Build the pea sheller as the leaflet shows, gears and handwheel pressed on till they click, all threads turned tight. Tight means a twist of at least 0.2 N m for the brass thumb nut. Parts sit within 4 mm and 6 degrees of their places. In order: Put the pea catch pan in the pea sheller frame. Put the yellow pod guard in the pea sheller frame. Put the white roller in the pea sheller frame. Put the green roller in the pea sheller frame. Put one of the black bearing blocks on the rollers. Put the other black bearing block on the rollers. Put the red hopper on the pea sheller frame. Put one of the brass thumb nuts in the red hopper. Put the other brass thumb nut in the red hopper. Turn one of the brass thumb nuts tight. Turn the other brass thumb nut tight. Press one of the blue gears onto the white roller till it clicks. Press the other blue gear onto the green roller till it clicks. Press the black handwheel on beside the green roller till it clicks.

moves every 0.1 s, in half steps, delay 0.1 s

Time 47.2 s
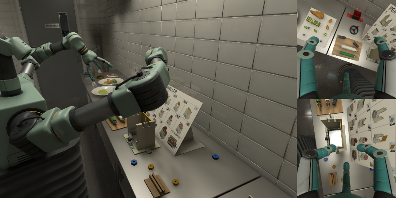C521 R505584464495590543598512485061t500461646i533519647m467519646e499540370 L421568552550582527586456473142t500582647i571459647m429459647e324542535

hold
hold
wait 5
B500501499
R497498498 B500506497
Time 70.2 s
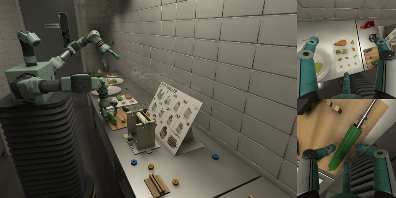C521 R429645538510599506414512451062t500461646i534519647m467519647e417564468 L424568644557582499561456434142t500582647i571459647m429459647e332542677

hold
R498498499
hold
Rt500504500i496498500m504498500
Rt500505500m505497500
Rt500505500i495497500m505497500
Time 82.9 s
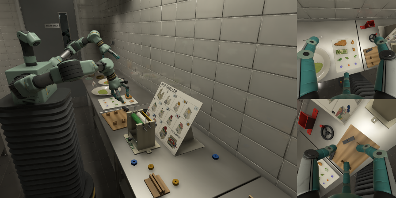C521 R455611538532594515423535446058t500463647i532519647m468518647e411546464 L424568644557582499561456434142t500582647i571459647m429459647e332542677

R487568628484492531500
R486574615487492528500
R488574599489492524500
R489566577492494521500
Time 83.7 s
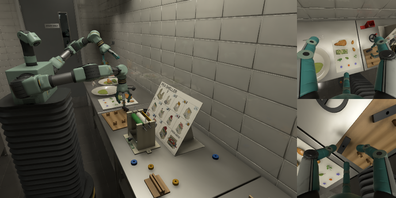C521 R451634574501600500423501436058t500463647i532519647m468518647e416562512 L424568645557582499561456434142t500582647i571459647m429459647e332542677

hold
hold
hold
hold
hold
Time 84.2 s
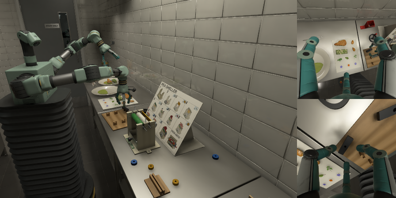C521 R451636575500600500423500436058t500463647i532519647m468518647e415564515 L424568644557582499561456434142t500582647i571459647m429459647e332542677

R498496496
R498496493
hold
hold
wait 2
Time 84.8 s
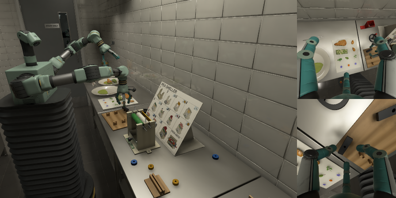C521 R451635575500600500423500436058t500463647i532519647m468518647e415563514 L424568644557582499561456434142t500582647i571459647m429459647e332542677

R500504497t500505500i495497500m504497500
R500514497
R501526496t500505500m504498500
R501532496t500503499i495497498m505497498
R501534496t500501500i499499500m501500500
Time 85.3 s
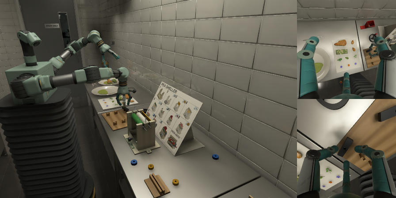C521 R451639574500600500423499436047t500468646i527516647m472516647e415565515 L424568645557582499561456434142t500582647i571459647m429459647e332542677

R498532499
R497526498
R497518498i501500500
R498510496
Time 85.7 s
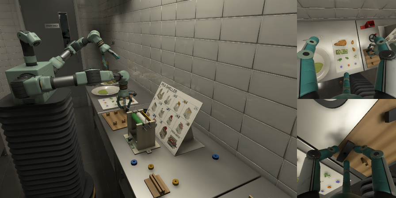C521 R452644575500600500423499436046t500469646i526516647m473516647e415569516 L424568645557582499561456434142t500582647i571459647m429459647e332542677

hold
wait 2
Rt500504500i496498500m504498500
Rt500505500m504497500
Rt500505500i496498500m504497500
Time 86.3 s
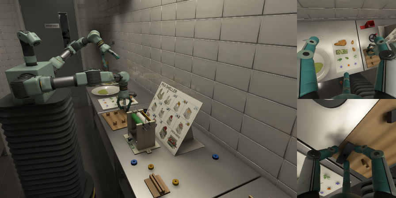C521 R452646574500600500423500436044t500470646i526515647m474515647e416570516 L424568644557582499561456434142t500582647i571459647m429459647e332542677

Rt500505500i496497500m504497500
Rt500505500i496497500m504498500
Rt500505500i496497500m505498500
Rt500505500i495498500m505498500
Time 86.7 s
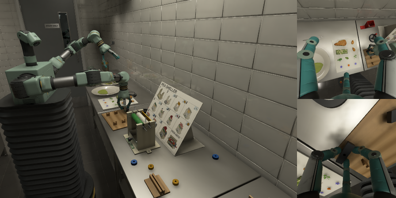C521 R452646575500600500423500436032t500477647i521512647m479512647e416570516 L424568644557582499561456434142t500582647i571459647m429459647e332542677

Rt500499500i499500500m505497500
Rm505496500
Rm505496499
Rt500505498i496497498m503497498
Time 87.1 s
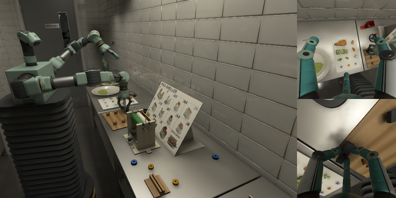C521 R452645575500600500423500436028t500476647i519512647m483511647e416570516 L424568644557582499561456434142t500582647i571459647m429459647e332542677

Rt500511497i490494496m507496496
Rt500514495i486492494m511493494
Ri489492494m511491493
R497496498t500512495i493492496
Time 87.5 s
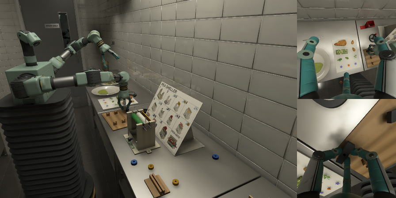C521 R452646574500600500423500436021t500479647i513510645m487511646e416570516 L424568644557582499561456434142t500582647i571459647m429459647e332542677

R497494498i493492495
R497488498t500511495m508492494
R497480498
R497472498
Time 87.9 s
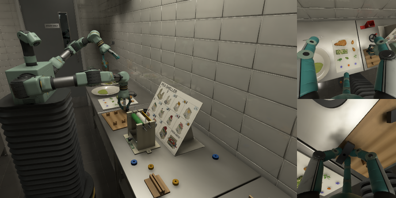C521 R452645575500600500423500436018t500479647i511510644m489510645e415570516 L424568644557582499561456434142t500582647i571459647m429459647e332542677

R498462496
R498456496t500512495i494493496m506492496
R498458496
R495466496
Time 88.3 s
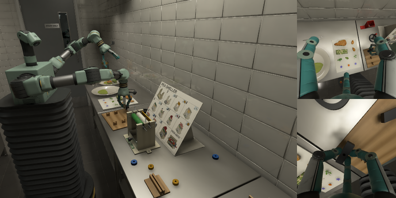C521 R452640575500600500423500436017t500478647i511509644m490509644e415566515 L424568644557582499561456434142t500582647i571459647m429459647e332542677

hold
hold
R497496498
hold
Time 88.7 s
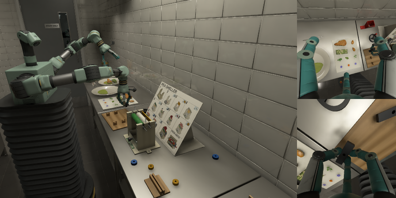C521 R452636574500600500423500436017t500478647i511509644m490509644e415564515 L424568645557582499561456434142t500582647i571459647m429459647e332542677

Rm505491497
R496494495
R497482490501504498500
R497466480502510494500i494493496m507492495
R496442462504518491500
